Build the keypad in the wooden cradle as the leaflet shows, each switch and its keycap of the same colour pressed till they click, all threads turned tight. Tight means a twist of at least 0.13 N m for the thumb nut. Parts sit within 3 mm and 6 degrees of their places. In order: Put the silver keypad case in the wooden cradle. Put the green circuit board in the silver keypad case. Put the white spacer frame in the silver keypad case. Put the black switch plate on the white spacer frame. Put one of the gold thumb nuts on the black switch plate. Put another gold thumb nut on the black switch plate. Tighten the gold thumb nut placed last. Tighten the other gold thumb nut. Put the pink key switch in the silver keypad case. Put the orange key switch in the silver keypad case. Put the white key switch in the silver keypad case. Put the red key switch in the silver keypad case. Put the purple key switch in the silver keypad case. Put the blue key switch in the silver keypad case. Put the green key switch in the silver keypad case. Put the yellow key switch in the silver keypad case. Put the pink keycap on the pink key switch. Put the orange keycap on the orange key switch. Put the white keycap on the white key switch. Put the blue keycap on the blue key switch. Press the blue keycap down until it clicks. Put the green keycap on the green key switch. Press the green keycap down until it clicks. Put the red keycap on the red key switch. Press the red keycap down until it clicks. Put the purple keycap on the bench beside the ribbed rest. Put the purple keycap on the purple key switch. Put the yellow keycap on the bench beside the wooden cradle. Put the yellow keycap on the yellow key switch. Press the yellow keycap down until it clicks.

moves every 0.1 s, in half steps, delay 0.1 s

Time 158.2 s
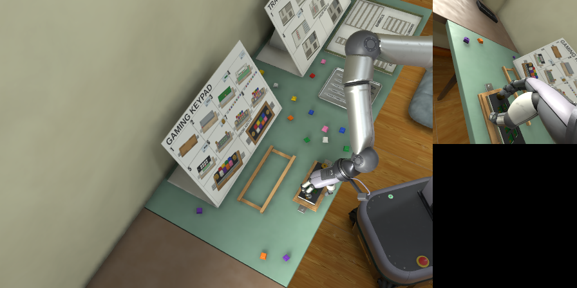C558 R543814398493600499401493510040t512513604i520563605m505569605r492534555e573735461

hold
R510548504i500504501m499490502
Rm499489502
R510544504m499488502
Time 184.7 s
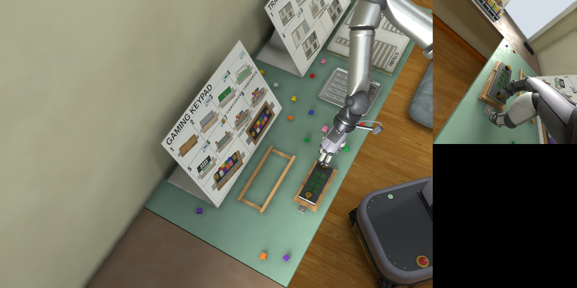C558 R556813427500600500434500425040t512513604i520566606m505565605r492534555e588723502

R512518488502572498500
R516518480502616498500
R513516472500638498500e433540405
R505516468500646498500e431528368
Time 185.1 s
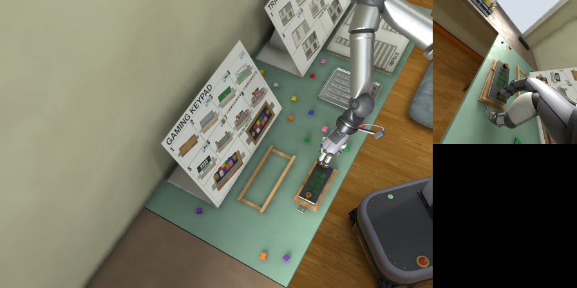C558 R558813425499600500409499458039t512513604i520565605m505566605r492534555e581730497

R500516465500648498500m501501501e439530349
R494516466501650496500i500504501
R489516468501650496500
R482516473501650496500i500507501m500503501
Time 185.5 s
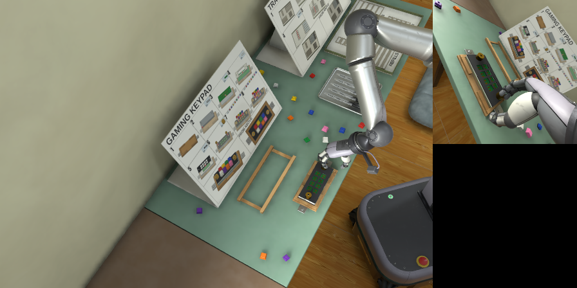C558 R558813420499600499406499533036t512513604i520561605m505564604r492534555e574733478

R477516478501648496500i500508501m500504502e489544401
R478508484501622496500i500509501e496530428
R485496493501574496500i500510501m501505502e503502460
R498490502498506498500i500510501e510468491
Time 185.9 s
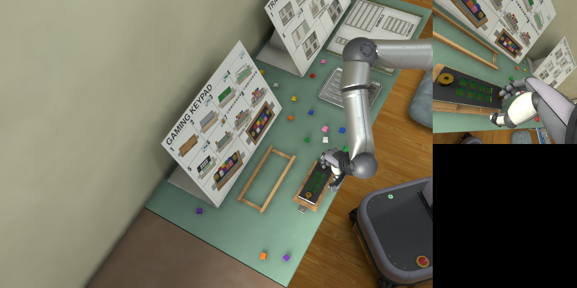C558 R554813416499600500464499593037t512513604i520562605m505564605r492534555e572739461

R512490510498436500500i500508500
R524492516500386500500i500499500m500503501
R529494519500362500500i500495500m500499499
R522498524500356500500m499497499
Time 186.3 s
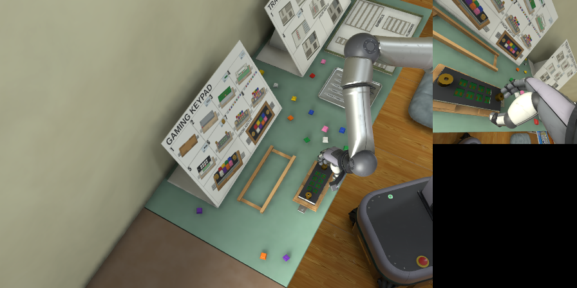C558 R555812417500600500436500577043t512513604i520570605m506569606r492534555e574730466

R518498527500354500500
R511500530500354500500
R505498529500354500500i500499500
R497498528500356500500e558500638
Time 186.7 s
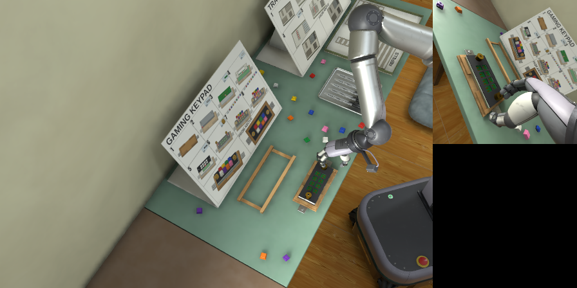C558 R557812422500600500400500509040t512513604i520566606m505566605r492534555e578726482

R492500525500360500500
R488504520500382502500
R487514514498426502500
R495520503498484500500
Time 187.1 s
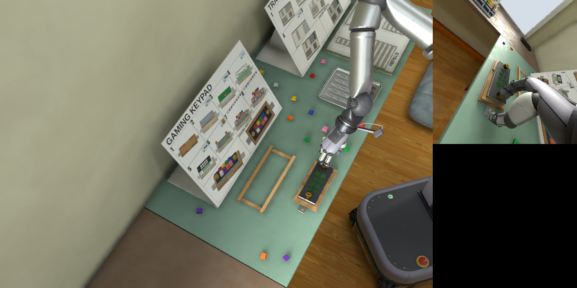C558 R557813427500600501432501427040t512513604i520566606m505566605r492534555e588722501

R507518493500550498500
R515518484502600498500
R514516476502632498500
R509516469500644498500i500501500m501500500e432532379
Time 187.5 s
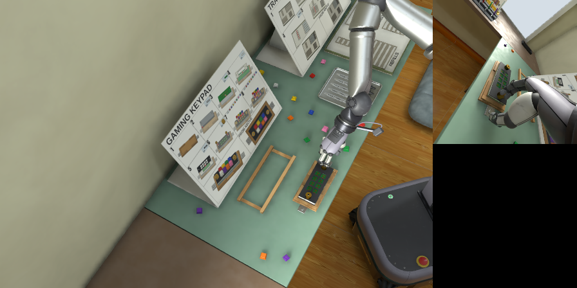C558 R558813425499600499413499450039t512513604i520565605m505566605r492534555e583729498

R502516466500648498500e436530355
R498516467501650496500i500504501m500501501e448536353
R491516468501650496500i500506501e461544361
R487514469501650496500i500508502m500502502
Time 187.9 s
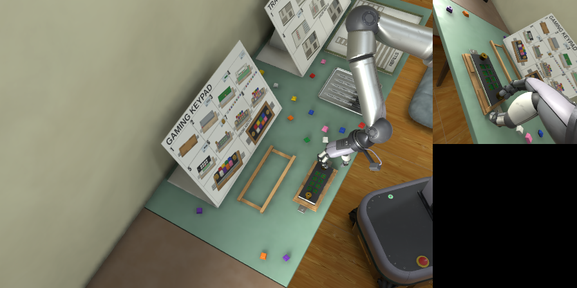C558 R558813421499600499403499525037t512513604i520561604m505565604r492534555e575732480

R480516474501648496500i500509502
R477512480501638496500i500510501e494536416
R481502491501594496500i500511501m501503502e501514447
R492492499500536498500i500512501
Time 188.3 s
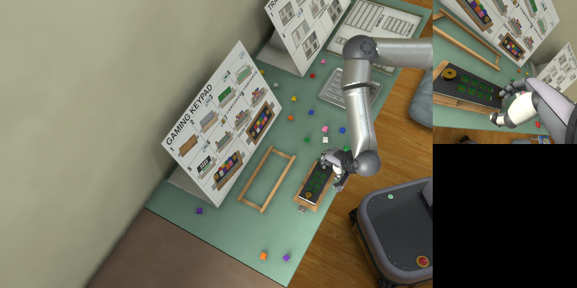C558 R554813416499600500465499594037t512513604i520562605m505565605r492534555e572738459

R507490509498462500500i500511501
R520492514498404500500i500502500
R527494519500370500500i500495499m500500499
R527496521500358500500i500493499m499499499
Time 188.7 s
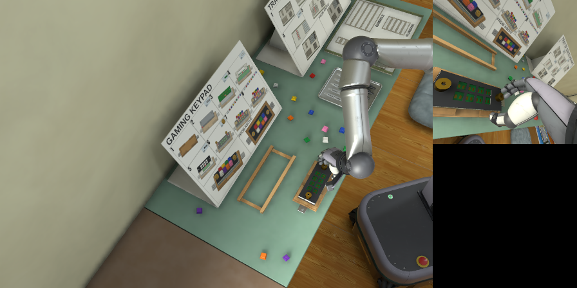C558 R555812417500600500442500582043t512513604i520572606m506567606r492534555e573733466

R520498526500354500500i500495500
R513498529500354500500
R507498530500354500500m500499500e547492650
R501498529500354500500e558502648
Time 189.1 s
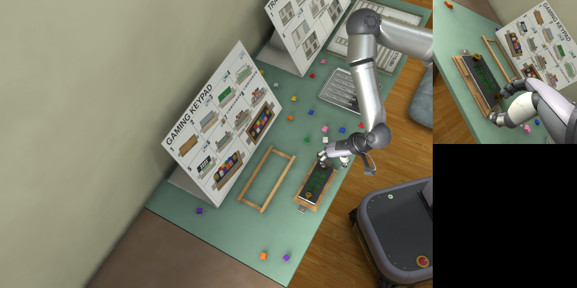C558 R557812422500600500400500507040t512513604i520566605m505566605r492534555e579727488

R493500527500356500500e563498620
R488500524500366500500e554470566
R485496514498408502500e534466524
hold
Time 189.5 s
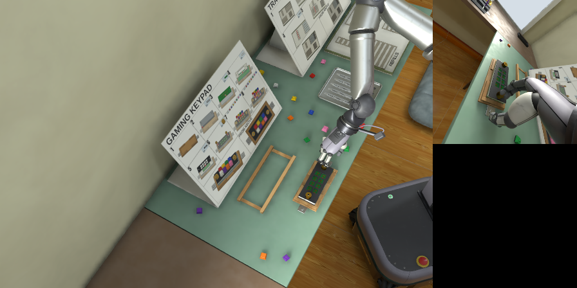C558 R557813427501600501429502430040t512513604i520565605m505566605r492534555e588724503

hold
R500500500500498500500
R500500500
hold
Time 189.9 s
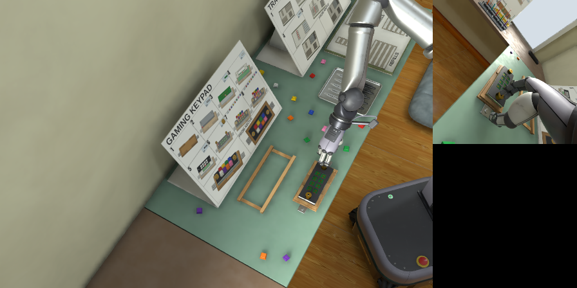C558 R556812427500600500437500422040t512513604i520565605m505566605r492534555e589723503

R500500498
R502512500
R504522501500508500500
R511522494502544500500
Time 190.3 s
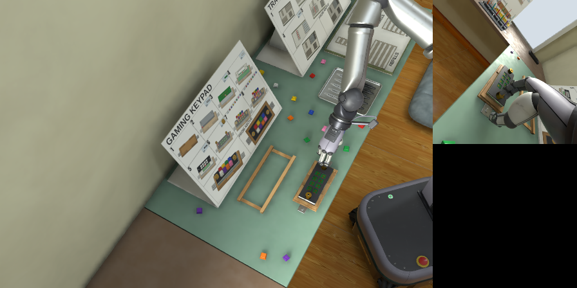C558 R556813427500600499437499423039t512513604i520565605m505565605r492534555e588725503

R517518487502588498500
R516518476502624498500
R513516470500640498500
R506516466500646498500e431522356
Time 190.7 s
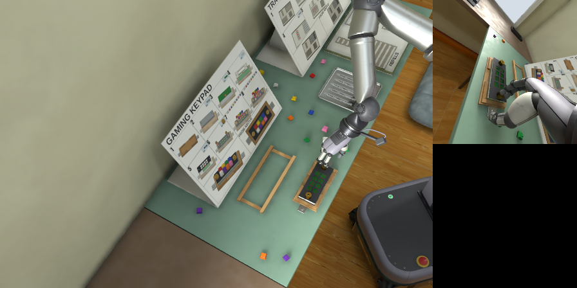C558 R558813424499600499403499475038t512513604i520563605m505565605r492534555e580731496

R499516467501648496500i500503501e443532350
R493516468501648496500m500501501
R489516470501648496500i501506501m500502501
R482516475501648496500i501507501m500503501
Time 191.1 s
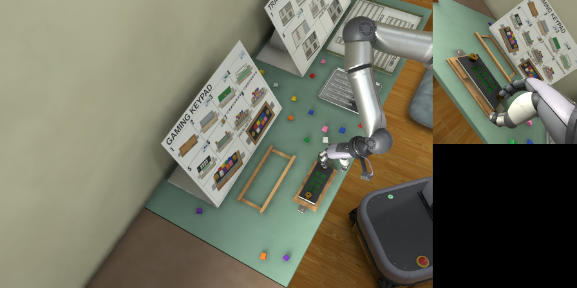C558 R557813419498600499414499550036t512513604i520561605m505564604r492534555e573734477

R477514480501644496500i501508501m500504502e494534408
R480504486501606496500i501509501e501510433
R489492496m500504502e508480465
R503490507498482498500i500509500e509462506
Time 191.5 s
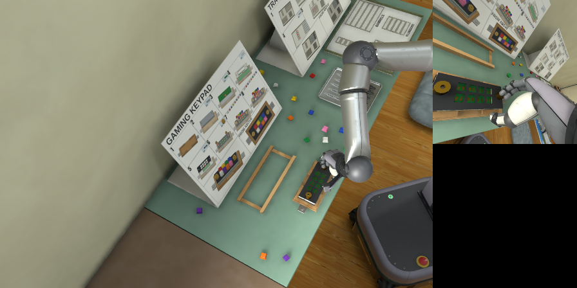C558 R553813415499600501474499597040t512513604i520567606m505565605r492534555e572738459

R516490513498418500500i500504500
R525492519498374500500i499497500m500500499
R525496521500358500500i500495500m500498499
R520498526500354500500
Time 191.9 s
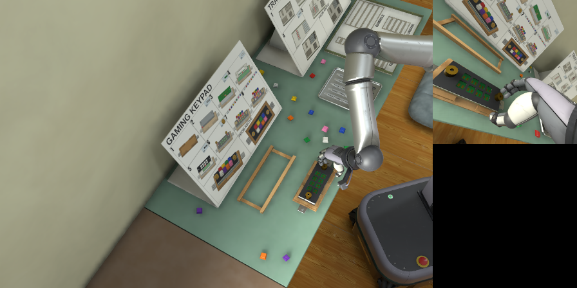C558 R556812418500600499423500564041t512513604i520568606m505567606r492534555e574730468

R515500529502356500500
R509498530500356500500e542488645
R503498529500354500500e554500649
R495498528500356500500e561500630
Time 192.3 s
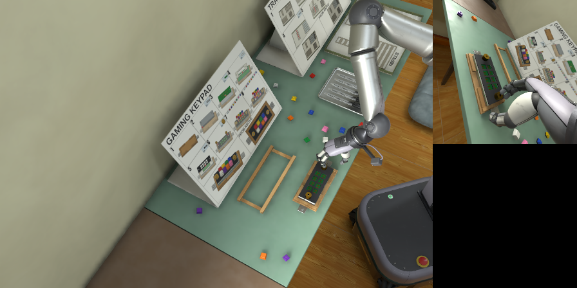C558 R558812424501600500402501481040t512513604i520566605m505566605r492534555e581726492

R490500525500362500500e555476580
R487506518500394502500e537472535
R488516510498440502500e512492512
R500522500500506500500e491534515
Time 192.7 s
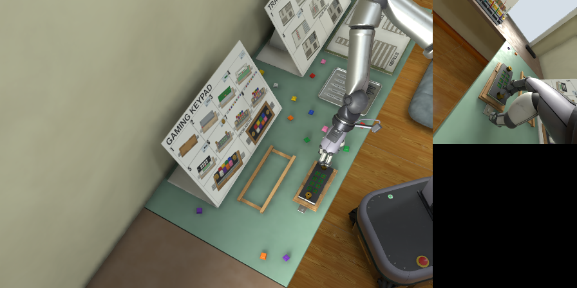C558 R556813427500600500436500423039t512513604i520566605m505565605r492534555e588723502

R510518490500568498500
R515516482502612498500
R513516474500636498500
R507516469500646498500m500500501
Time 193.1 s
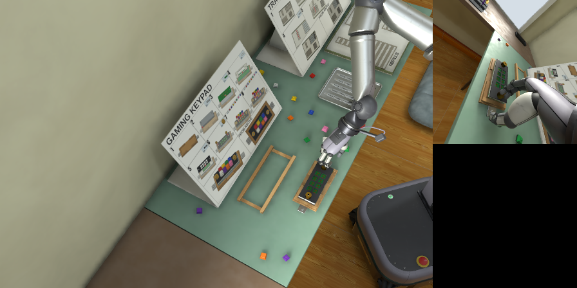C558 R558813424499600499406499465039t512513604i521564605m506566605r492534555e582730497

R501516468500650498500i499501501e439526349
R495516469501650496500i499503501e452538354
R489516470501650496500i499505501e466546368
R484516473501650496500i499507501e477552386
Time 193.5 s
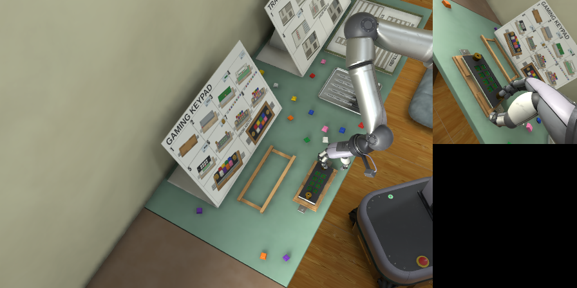C558 R557813419498600499414499551036t512513604i520560605m505565604r492534555e573734473

R480516476501650496500i499508501m500502502e487546398
R478510484501626496500i499509501e497526424
R485498493501580496500i500510501
R498490502498514498500i500510501m500502502
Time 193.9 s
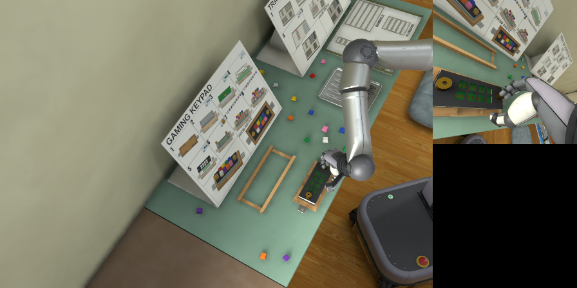C558 R554813416499600501468499595037t512513604i519562605m505565605r492534555e572738461

R513490508498442498500i500508500
R522492514498390500500i501500500m500503501
R527494519500364500500i501496500m500500499
R524496524500356500500i501495500m500499499
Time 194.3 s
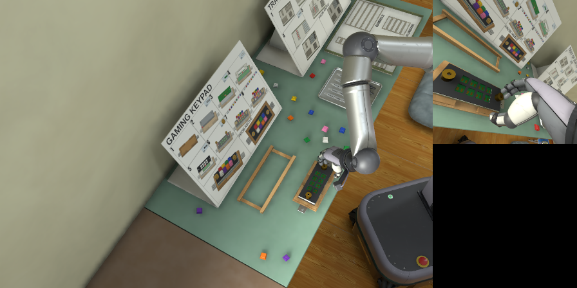C558 R555812417500600500437500578043t512513604i520570606m505567607r492534555e573735463

R518498527500354500500
R511500530500354500500e538484643
R505500529500354500500e551498653
R499498528500356500500e561504642
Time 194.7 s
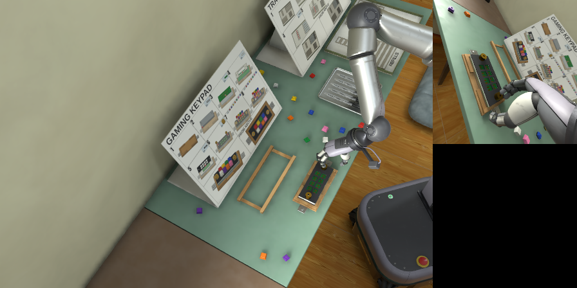C558 R557812422501600500400501500040t512513604i520566606m505566606r492534555e577728483

R492498525500360500500
R488502522498378502500
R487512514498422502500
R495520505498478502500
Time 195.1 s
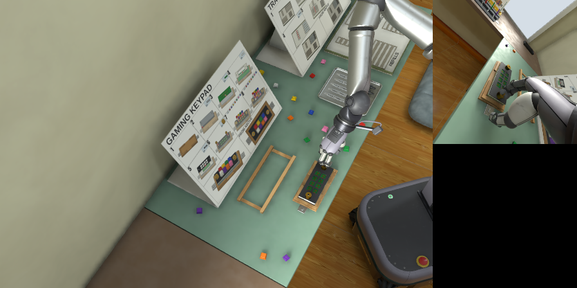C558 R557813427501600500431501428040t512513604i520566606m505566606r492534555e587727503

R508520491500546500500
R515518484502600498500
R514516476503632496500
R509516469500646498500i499500500e428526376
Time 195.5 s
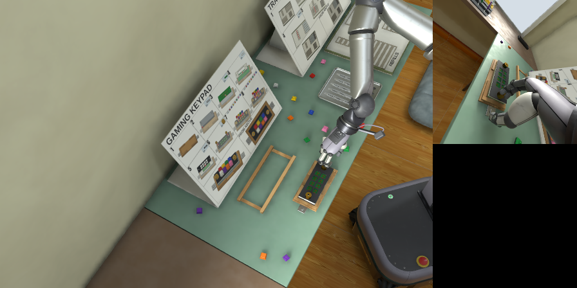C558 R558813425499600499409499459040t512513604i521565605m505566605r492534555e583731500

R502516466500650498500e432526352
R498516467500650498500e445536348
R491516468501650496500i499504501
R487514471501648496500i499506501
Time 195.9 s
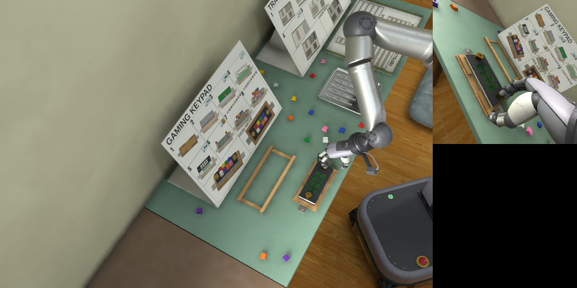C558 R557813420498600499407499536037t512513604i520561604m505564604r492534555e574734481

R480516474501648496500m501503502e486544392
R479512480501638496500i500508501e497522408
R484500489501594496500i500509502e505498438
R492490499498536498500i500509502m501504502e508476477
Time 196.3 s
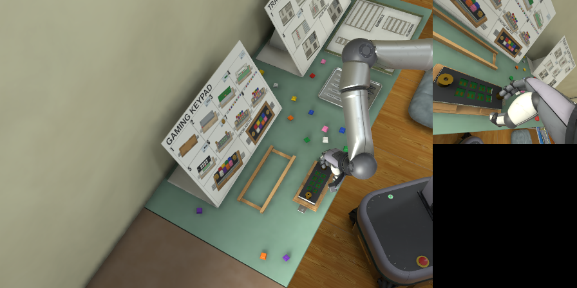C558 R554813416499600501470499596038t512513604i519563605m505565605r492534555e572739459

R507490507498462500500i500508501e507466517
R520492514498404500500m500502501e508458548
R528494517500370500500i501497499m500499499e512454573
R525496521500358500500i501495499m499498499e516458594
